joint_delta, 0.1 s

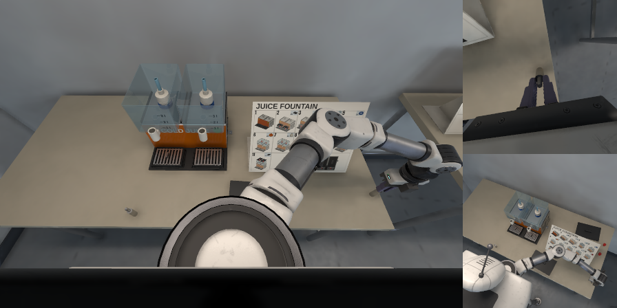R joints 33 83 102 66 93 77 80, 497 -572 68, 1 0 -100, -1 -100 0, 14. Torso joints 668. Base. Head 0 58. Camera 239 0 725, 53 0 -85, 0 -100 0

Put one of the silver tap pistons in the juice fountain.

R500500500500500500500486 B500500500 E500500
